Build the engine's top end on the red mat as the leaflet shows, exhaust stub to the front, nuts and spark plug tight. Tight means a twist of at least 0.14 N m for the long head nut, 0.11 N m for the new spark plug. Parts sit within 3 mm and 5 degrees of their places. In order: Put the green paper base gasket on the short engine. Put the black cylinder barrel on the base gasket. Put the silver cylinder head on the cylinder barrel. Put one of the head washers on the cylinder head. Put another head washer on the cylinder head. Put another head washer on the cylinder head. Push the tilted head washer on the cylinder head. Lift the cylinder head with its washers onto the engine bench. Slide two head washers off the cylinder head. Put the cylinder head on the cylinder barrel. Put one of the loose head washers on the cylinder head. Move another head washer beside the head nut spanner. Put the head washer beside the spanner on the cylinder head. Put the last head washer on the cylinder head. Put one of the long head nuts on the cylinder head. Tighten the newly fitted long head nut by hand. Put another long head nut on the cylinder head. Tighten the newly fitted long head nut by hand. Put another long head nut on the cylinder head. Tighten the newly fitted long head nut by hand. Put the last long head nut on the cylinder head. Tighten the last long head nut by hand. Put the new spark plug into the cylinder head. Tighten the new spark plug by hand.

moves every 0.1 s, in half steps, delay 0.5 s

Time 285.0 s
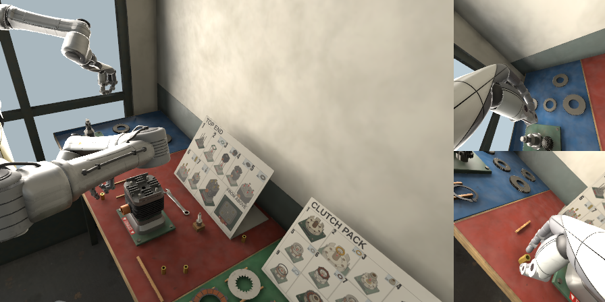C535 R406718472500600500560500580012t515530634i517571635m506547580r489543571e462626426 L397646542500600500460500408000t519455622i520442623m507453574r489455565e301578520

Rt500502499i500497499
Rt500507497i501493497m501500498r500500498
Rt501512496i502488496m501500496r500500497
Rt501512496i502489496r500500497 Li500502499
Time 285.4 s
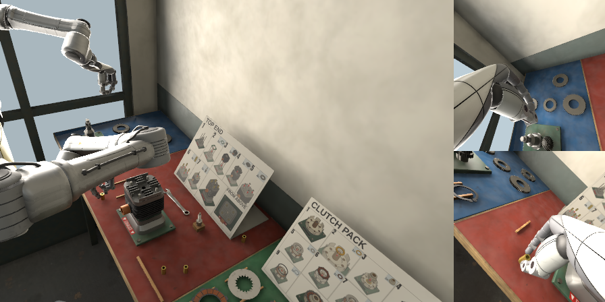C535 R406718472500600500560500580004t516536634i517565636m506547580r489543571e462626426 L398646542500600500460500408000t519455622i520443623m507453574r489455565e301578520

R499496497t501511497m500500497r500500497e505508496
R499492497t501511497m500500497r500500497e508510493
R499484497t501512497m500500497r500500497e510502494
R499476497t501512497m500500497r500500497e505492498
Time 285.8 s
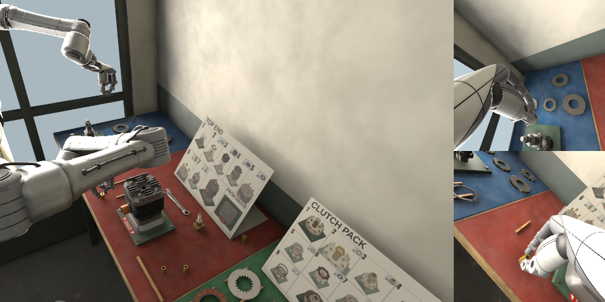C535 R406718472500600500560500580002t516537634i517563635m507547579r489543570e462626426 L398646542500600500460500408000t519455622i520443623m507453574r489455565e301578520

R499472497t501512496m500500497r500501497
R499472497t501511496m500500497r500501497
R499482497t501511496m500500497
Rt501511496m500500497r500501498
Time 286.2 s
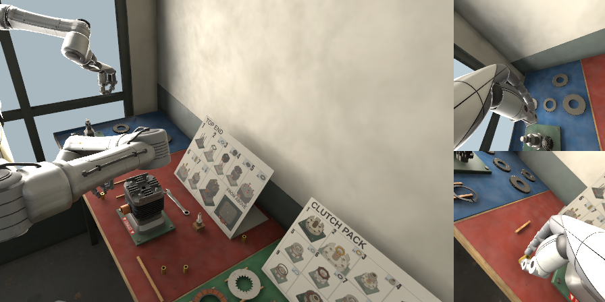C535 R406717472500600500560500580001t516538634i517562635m507547575r489543566e464627425 L398646542500600500460500408000t519455622i519442623m507453574r489455565e301578520

Rt501511497m500501497
Rt501511497r500502499
R502494496t501511497
R509476491500498500500t501511496
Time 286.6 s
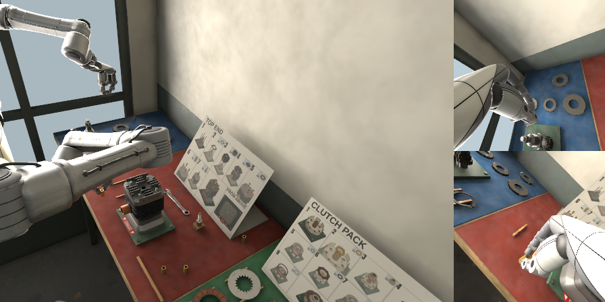C535 R406712472500600500560500580001t517538634i517563635m507547571r489544562e464624425 L397646542500600500460500408000t519455622i519442623m507453574r489455565e301578520

R519452485500496500500t501511496
R531424480500492500500t501511496
R541402474500490500500t501511497
R544390471500490500500t501511497e560418459
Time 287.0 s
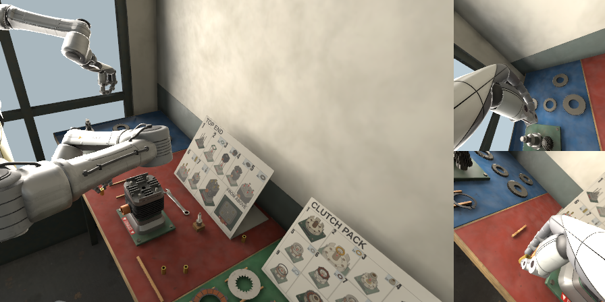C535 R406712472500600500560500580001t517538634i517563635m507548568r489546561e464624425 L398646542500600500460500408000t519455622i519442623m507453574r489455565e301578520

R547390470500488500500t501511497
R551394468500488500500t501511496
R558400463500486500500t501511496
R573424455498482499500t501511496
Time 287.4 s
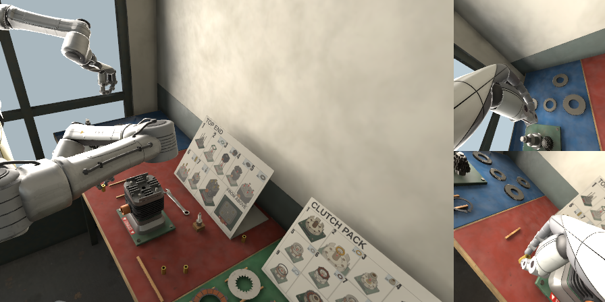C535 R411700469500600500557500582001t517538633i517563635m507549568r489547560e473612421 L398646542500600500460500408000t519455622i519442623m507453574r489455565e301578520

R586450448498480499500t501510497
R580480449499482502500
R564500459499486502500
R538512475498490499500
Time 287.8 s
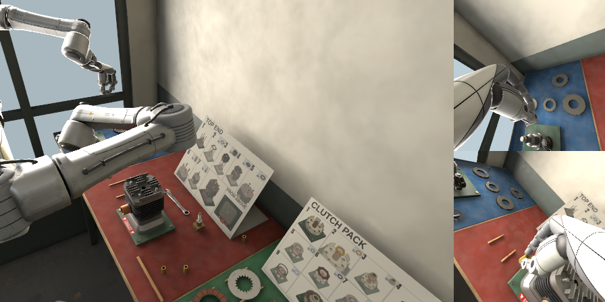C535 R421678463500600501550499587001t517538634i517563635m507549568r489547560e485595408 L398646542500600500460500408000t519455622i519442623m507453574r489455565e301579520

R517514489
hold
R501502498t501507498i501493498
Rt500504499i500496499
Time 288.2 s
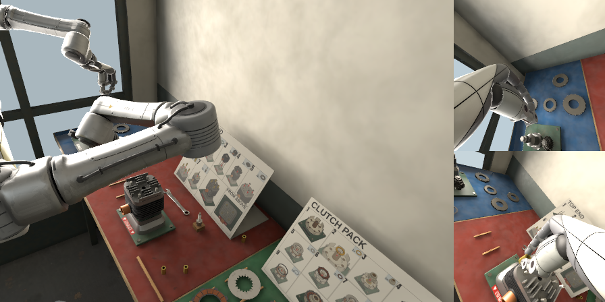C535 R435670455500600501539499592001t517538634i517563635m507549568r489547560e496588391 L398646542500600500460500408000t519455622i519442623m507453574r489455565e301579520

Rm500500502r500499501
R500500496r500499502
R499502497m500499502
R498504499
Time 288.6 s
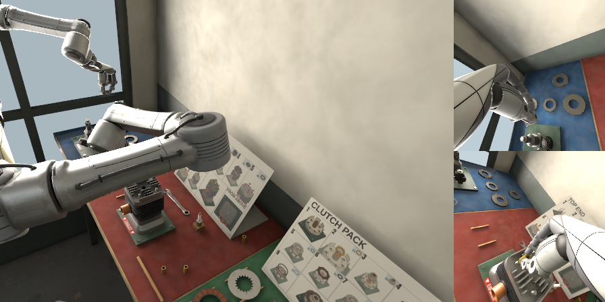C535 R440672452500600500535500594001t517538634i517563635m507549568r489547560e500589384 L397646542500600500460500408000t519455622i519442623m507453574r489455565e301579520

R499506497502500501500
R499508497
R500510496
R500510496
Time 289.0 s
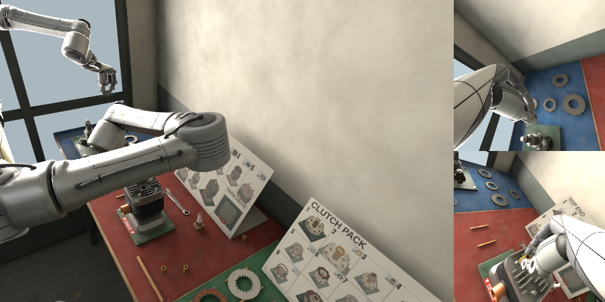C535 R441673451500600500535500594002t516538634i517564635m507548570r489546562e500589384 L398646542500600500460500408000t519455622i519442623m507453574r489455565e301579520

R499508497
R498506499
hold
R499500497
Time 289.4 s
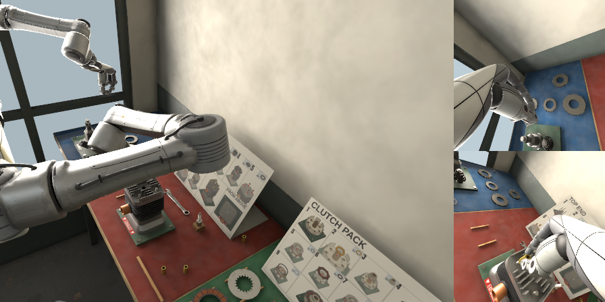C535 R441674452500600501535499594002t516538634i517563635m507548570r489546562e500591384 L397646542500600500460500408000t519455622i519442623m507453574r489455565e301579520

Rt501506498i501495498
Rt500505499i500496499m499500501
R500500496500502500500t501506499i501495499
R500498496500516500500m500501500
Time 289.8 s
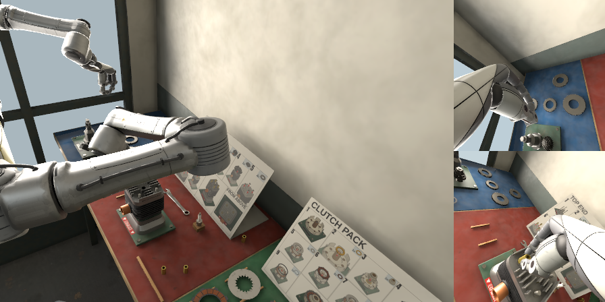C535 R441676452500600501535500594002t516537634i517563635m507547570r489546562e500592384 L398646542500600500460500408000t519455622i519442623m507453574r489455565e301579520

R499500497500534500500t501508497i501492497m500501499r500500499
R499500497500564500500t501510497i501490496m500501498
R499500497500590500500t501508497i501492497m500500498r500501498
R499500497498606499500t501510497i502491497e448536590
R497500496498608499500t501512497i502490497m500500499e433494594
R497500496499608497500t501514496i502488496e418446593
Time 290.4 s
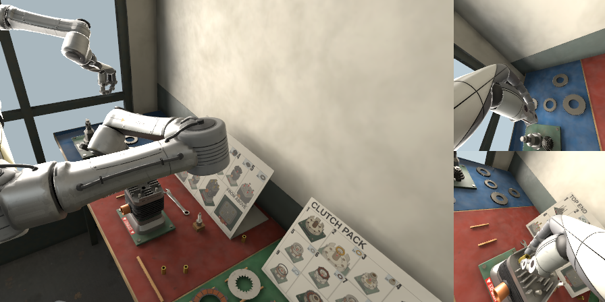C535 R441676452500600501542500591002t516538634i517563635m507548570r489546562e499593387 L397646542500600500460500408000t519455622i519442623m507453574r489455565e301579520

R497500496497608496500t501515495i502486495e412424583
R497498496497608496500t501515495i502485494e419432564
R499498497498608499500t501515495e449476541
R499498497500608500500t501514495i502484494e480512521
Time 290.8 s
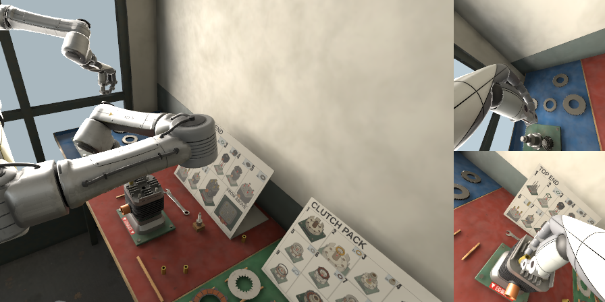C535 R441676452499600500588501547001t516538634i518562635m507548569r489546560e489598404 L397646542500600500460500408000t519455622i519442623m507453574r489455565e301579520

R500500496499608502500t501514495e492518511
R499500497499608502500t501514495
R496498498500606500500t501515495
R497500496500606500500t501515495
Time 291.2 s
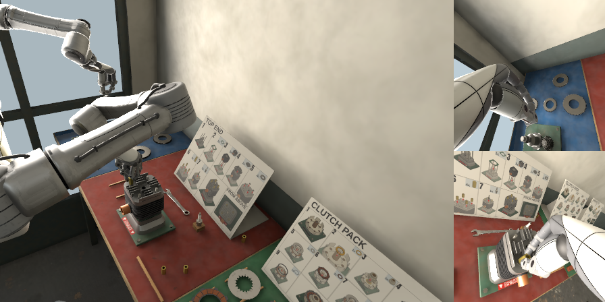C535 R440676452501600500596499473001t517539634i518563635m507549568r489547560e475586417 L397646542500600500460500408000t519455622i519442623m507453574r489455565e301578520

R499500497502606501500t501514495e536538474
R498500499502606501500t501514495
R498500499502606501500t501514495
R498500499501606503500t501514495
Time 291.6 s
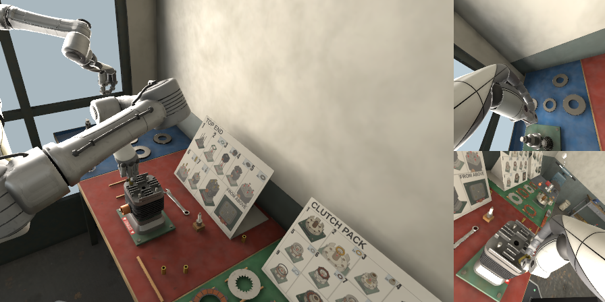C535 R440676452501600500549499413001t517539634i517563635m507548568r489547560e476591417 L398646542500600500460500408000t519455622i519442623m507453574r489455565e301578520

R499500497501606503500t501514495
R499498497502606501500t501514495e554510427
R498498499502606501500t501514495
R498500499502606501500t501515495
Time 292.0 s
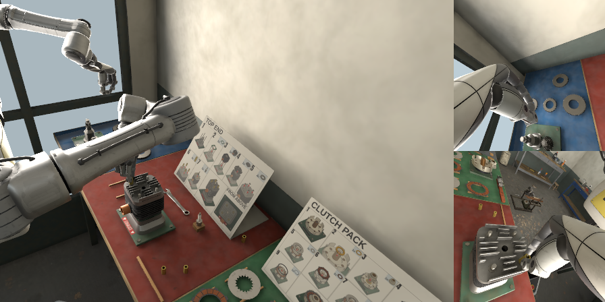C535 R440677452501600499475500403001t517539634i517563635m507548568r489547560e484598410 L398646542500600500460500408000t519455622i519442623m507453574r489455565e301578520

R501500498502606501500t501515495
R501500498502606501500t501515495i502486495
R501500498504608502500t501515495
R501500498504608502500t501515495
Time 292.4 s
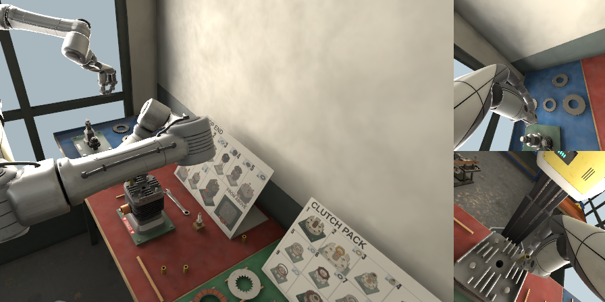C535 R440676452501600499415500448001t517539634i517562635m507548568r489547560e496600395 L398646542500600500460500408000t519455622i519442623m507453574r489455565e301579520

R501498498504600502500t501515495
R501498498502564501500t501515495
R501498498502524501500t501515495
Rt501515495
